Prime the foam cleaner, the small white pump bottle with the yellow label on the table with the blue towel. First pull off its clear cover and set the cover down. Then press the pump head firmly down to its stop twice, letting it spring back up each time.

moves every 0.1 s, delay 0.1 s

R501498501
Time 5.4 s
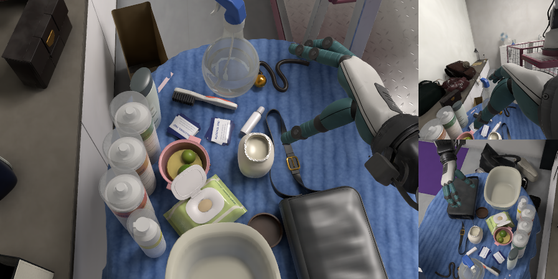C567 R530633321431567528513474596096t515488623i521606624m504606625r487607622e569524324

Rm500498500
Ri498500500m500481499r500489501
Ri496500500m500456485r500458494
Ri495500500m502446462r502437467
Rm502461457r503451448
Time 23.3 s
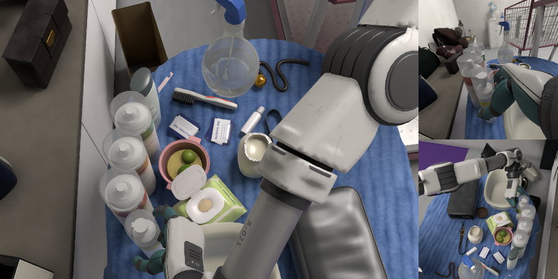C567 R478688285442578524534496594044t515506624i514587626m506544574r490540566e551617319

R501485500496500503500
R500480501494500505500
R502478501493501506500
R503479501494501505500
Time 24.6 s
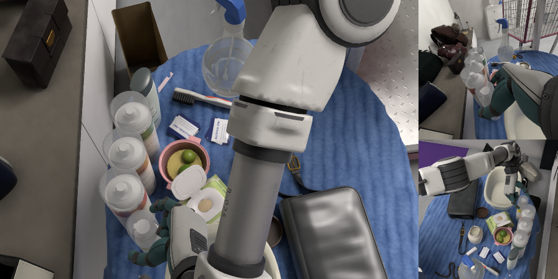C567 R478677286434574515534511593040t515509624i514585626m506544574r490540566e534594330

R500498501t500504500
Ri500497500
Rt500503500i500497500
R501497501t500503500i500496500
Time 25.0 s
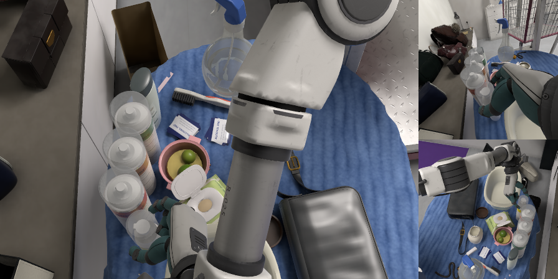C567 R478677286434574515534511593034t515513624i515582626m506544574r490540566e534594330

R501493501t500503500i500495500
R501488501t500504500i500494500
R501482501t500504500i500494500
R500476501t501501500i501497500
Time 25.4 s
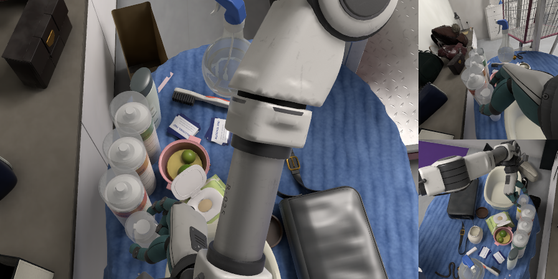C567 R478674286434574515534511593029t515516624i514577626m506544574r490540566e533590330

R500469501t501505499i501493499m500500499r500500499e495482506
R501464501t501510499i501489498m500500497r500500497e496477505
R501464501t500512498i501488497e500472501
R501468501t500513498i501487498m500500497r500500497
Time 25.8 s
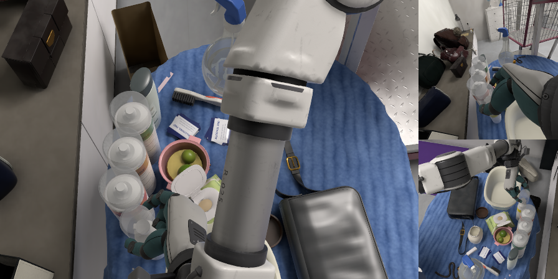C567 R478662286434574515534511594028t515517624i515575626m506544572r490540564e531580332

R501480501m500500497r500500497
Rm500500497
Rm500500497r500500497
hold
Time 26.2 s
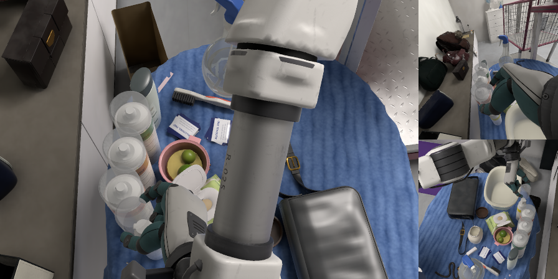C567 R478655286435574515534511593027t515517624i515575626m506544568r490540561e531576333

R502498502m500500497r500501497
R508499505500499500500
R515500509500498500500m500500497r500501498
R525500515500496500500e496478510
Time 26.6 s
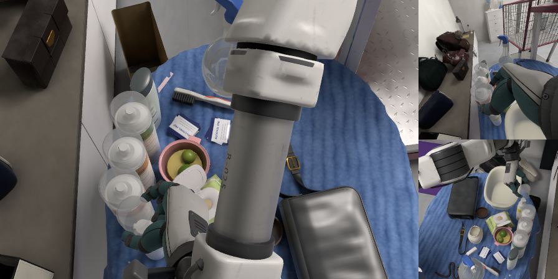C567 R480656287434574515533511594027t515517624i515575626m506544565r490541557e530574334

R534500520500495500500e497471511
R541501525500494500500m500501499r500502499e496472514
R546503528500493499500e495476516
R548503528501492499500e497479514
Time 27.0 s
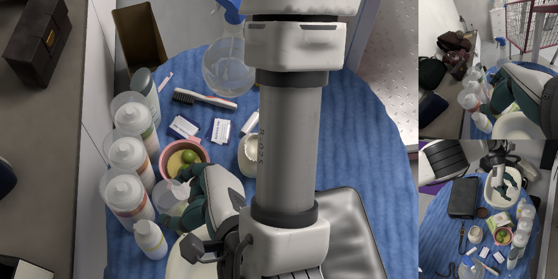C567 R494657295433574509525511596027t515517624i515575626m506544563r490543556e528562340

R550503529501491499500e499481511
R549503528500491499500e500485507
R548502529500491500500e501488505
R549503529501490500500e502491501
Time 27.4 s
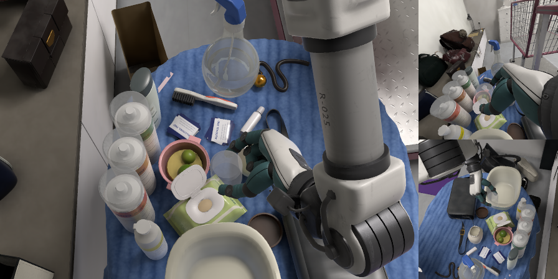C567 R514659307433574501512510599028t515517624i515575626m506545563r490543556e528554344

R548504528501490499500e504495497
R549508528501490499500e504500493
R547510528500491500500e505506489
R547514528500491500500e506514484
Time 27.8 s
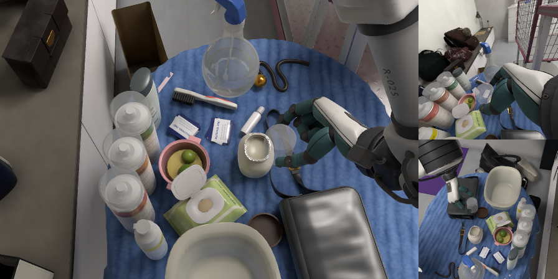C567 R534662318433574491497509600028t515517624i515575626m506545563r490543556e530553341

R545517526501492500500e507521480
R543524525501492499500e508531476
R538531523501493499500e509539474
R530539518500495500500e509546476
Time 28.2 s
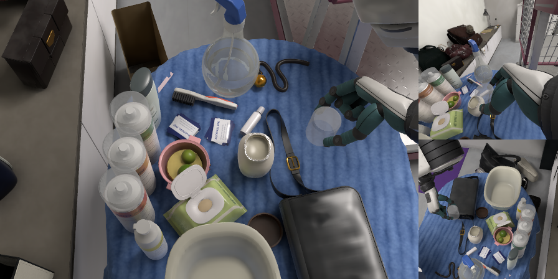C567 R552671329435574483485509598028t515517624i515575626m506545563r490543556e534565332

R524545513500497500500e510551478
R517547510e509550484
R513546508e508547489
R510542506e508542493
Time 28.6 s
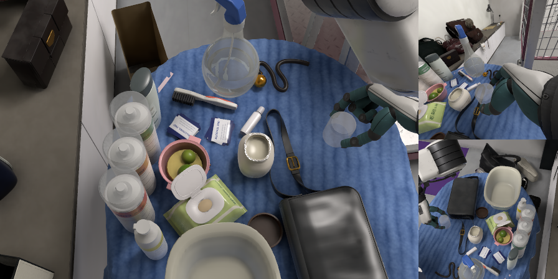C567 R561690334435574481481509598028t515517624i515575626m506545563r490543556e538586324

R508537504e508536495
R505530503e506528497
R503524502e505521498
R502518502e504515499
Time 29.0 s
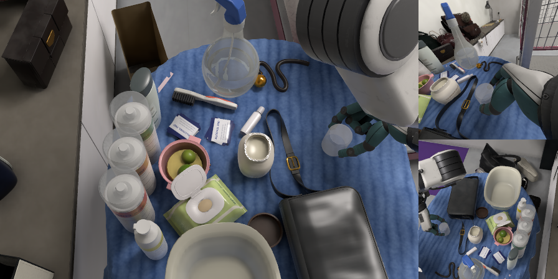C567 R564705335435574481481508598028t515517624i515575626m506545563r490543556e541599323

R501511501e502510500
R500505500
hold
hold
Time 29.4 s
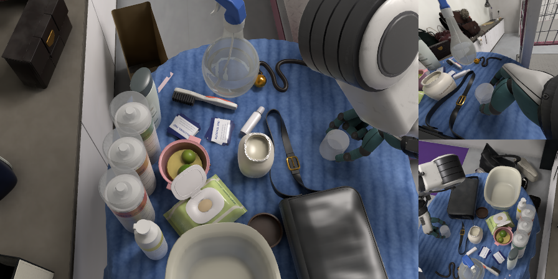C567 R564710335435574481481508598027t515518624i515575626m506545563r490543556e542601322

hold
R500499501
hold
hold
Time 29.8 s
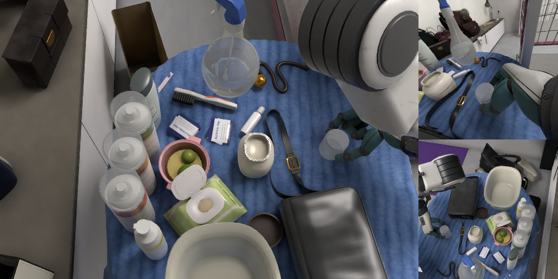C567 R564710336436574481481508598027t515518624i515575626m506545563r490543556e542601323

hold
Rt499511499i501488498
Rt500505499i501494499
Rt500499500i500501500
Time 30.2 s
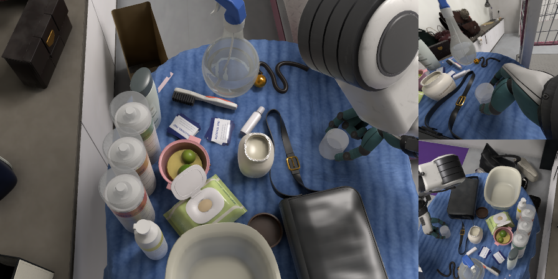C567 R564710336436574481481508598027t515518624i515576626m506545563r490543556e542601323

R501499499t500497500i500502500
Rt500495500i500503500
Rt500491500i500508500m500499504r500498503
R500498501t500494500i500507500m500498507r500499505
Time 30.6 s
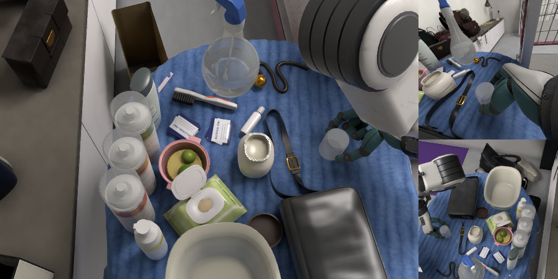C567 R564710335436574481481509598033t515514624i515580626m506545563r490543556e542601322

Ri500504500m500498507r500499505
Rm500500506r500499506
Ri500499500m500501505r500499505
Rr500499504
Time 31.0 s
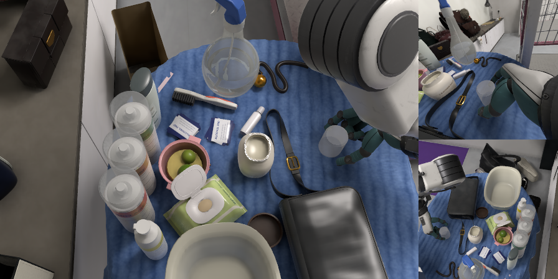C567 R564710335436574481481509598040t515509624i515585626m506543572r490541563e542601322

R503492501
R506482502
R510469503e498481499
R513459504e497475499
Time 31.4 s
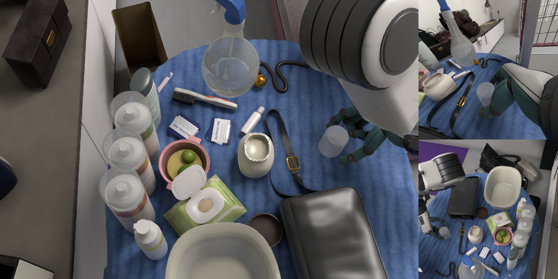C567 R565705336436574481481509598040t515509624i515584626m506544574r490540566e542597322

R511466504e498479499
R505483502
hold
hold
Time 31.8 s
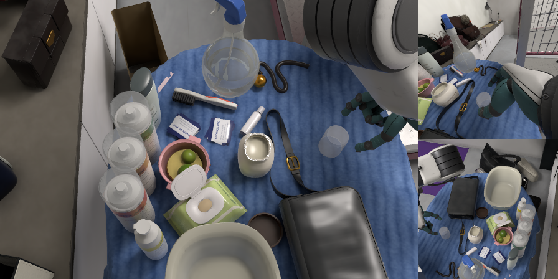C567 R569695337436574481481509598040t515509624i515584626m506544574r490540566e541591322

hold
hold
hold
R500500500
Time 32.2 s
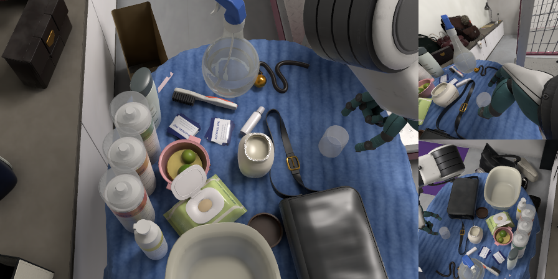C567 R569695337436574481481509598040t515509624i515584626m506544574r490540566e541591321

hold
R501499501
hold
hold
R494488497t500505500i500496500
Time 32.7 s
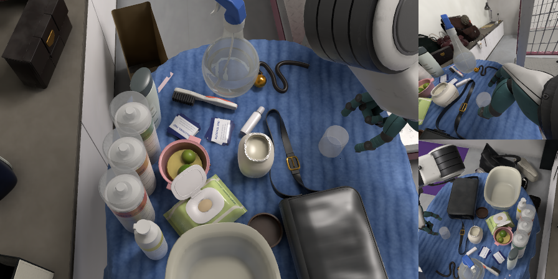C567 R569695337436574481481509598040t515509624i515584626m506544574r490540566e541592321

R488476492e491474508
R482465489500501500500i500496500e486462514
R479460487499502499500t499504500i500495500e486456518
R474457484499502499500i500495500e486451522
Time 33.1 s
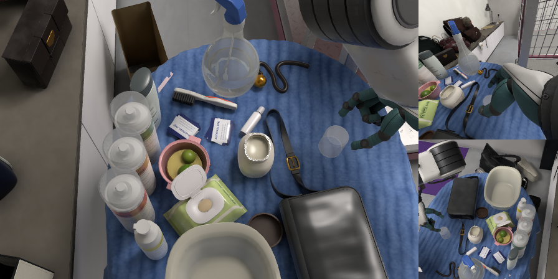C567 R563685333436575482482509598033t515514624i515580626m506544574r490540566e537578326

R471459482499502499500t500504500i500494499e488452524
R469463480499502499500t500504500i500494500e490457524
R466465478499503499500t500504500i500495500e492461525
R464470477499503499500t500504500i500495500e493469523
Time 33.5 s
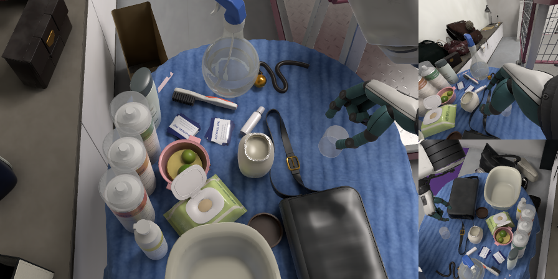C567 R551669325437576483485510598025t515519624i515573626m506544574r490540566e532559337

R462475476499503499500t500504500i500494500e494475521
R459480475499502499500t500504500i500494500e495482518
R457484473499502499500t500504500i500494500e495489514
R457489473499502500500t500504500i500494500e496496510
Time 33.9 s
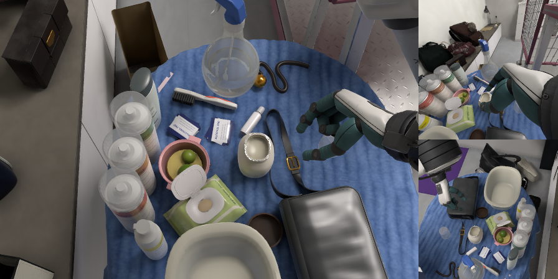C567 R534660314438577485490511599017t515523624i515566626m506544574r490540566e529550345

R457494473498503500500t500504500i500494500e496502505
R458498473498503499500t500504500i501494500e496508502
R457500473499502499500t500505500i501494500e496512499
R457501473499501499500t500505500i501494500e497515496
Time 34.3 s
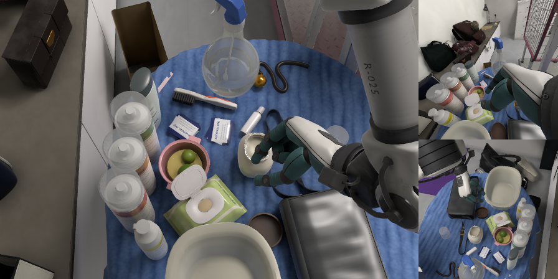C567 R516658302439578486495513599008t515528624i516559626m506544574r490540566e528552346

R457501473499501500500t500505500i501494500e498516494
R461501475499501500500t500505500i501495499e499516492
R466500478t500505500i500496499e501516491
R476500484t500505500e501513493
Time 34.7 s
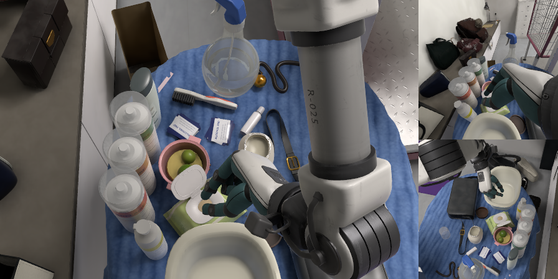C567 R499660291439579487497513599000t515534624i517551625m506544574r490540566e527559343

R484499489t500505500
R492499495t500505500
R498499499t500506500
Rt500504499i501496499
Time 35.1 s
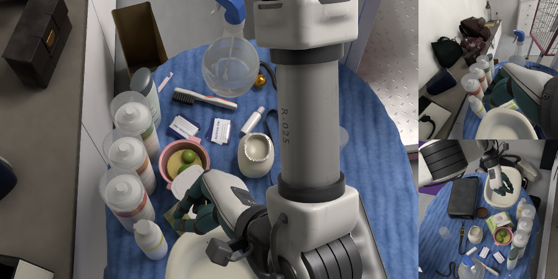C567 R492660287439578487497514599000t515539625i517552626m506544574r490540566e528561342

R501498501t500505498i501494498m500500498r500500498
Rm500500497r500500497
Rm500500497r500500497
Rm500500497r500500497
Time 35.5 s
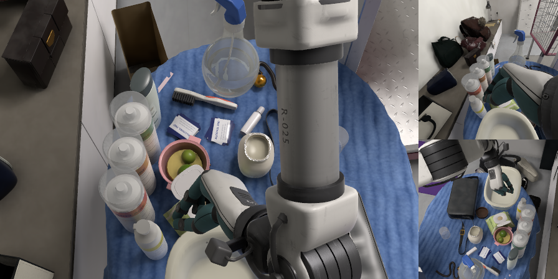C567 R492660287439578487496514599000t515540625i517551625m506544572r490541563e528561342

R501497501m500500497r500501498
Ri501496499
hold
hold
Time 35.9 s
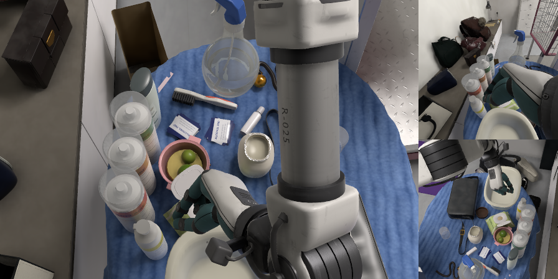C567 R492660287439578487496514599000t515540624i517551626m506544568r490541561e528561342

hold
R494499500
R487501500
R480502500t500504498
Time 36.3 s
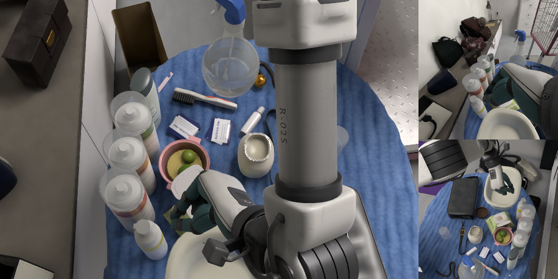C567 R490660287439578487496514599000t515540624i517551626m506544568r490541561e527562342

R476503499e497513500
R476508499e497517499
R480513500i500497499e497519498
R488515500e499518496
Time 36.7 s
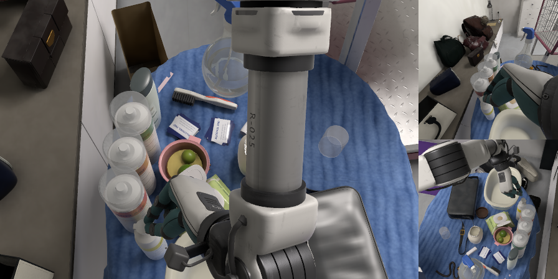C567 R480664286439578487497514599000t515539624i517550625m506544568r490541561e526567341

R495515500e500516496
R499513501i501497499
R501512502t501504499
R501510502i501498499
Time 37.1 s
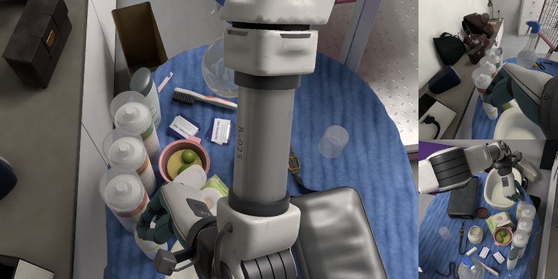C567 R479671286439578487497514599000t515538624i518549625m506544568r490541561e526572340

R501511502t500504499i500501500
R501513503m500500501
R501513503500500500500t501509497i500499499r500500501
R501510502t501513496i500497498m500500499r500500499
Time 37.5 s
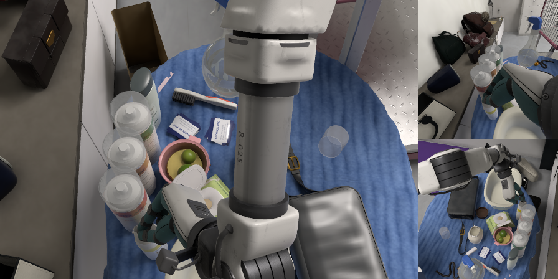C567 R478674286438578487496514599000t515535625i518544623m506544569r490541561e526574340

Rt501515496i500498499m500500498r500500498
Rt501516495i500498499m500500497r500500497
Rm500500497
Rt501515496i500499500m500501498r500501498
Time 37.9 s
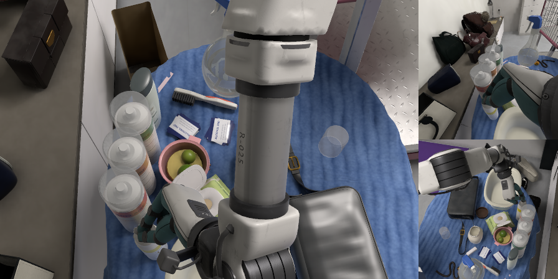C567 R478674286438577487496514599000t515534625i518543623m506544566r490541559e526574340

R501506501t501516496i500498499
R501501500
R501495500t501514497i499500500e499501501
R502490499t501511498i500502501m500499502r500499502e499498502
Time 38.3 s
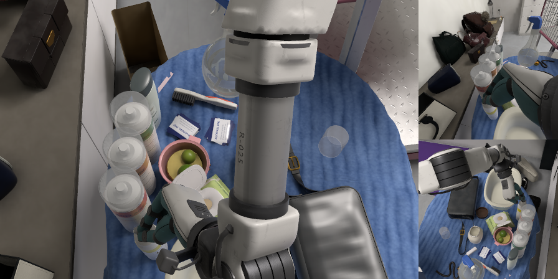C567 R478672286438578487496514599000t514536626i518545624m506545565r490542557e526573340

R501488499t501509498i499503501m500499504r500499504
R501488499t500505499i499504501m500499506r500499505
R501489500m500500505r500499505
R501492501t501505499i500501500m500500504r500499504
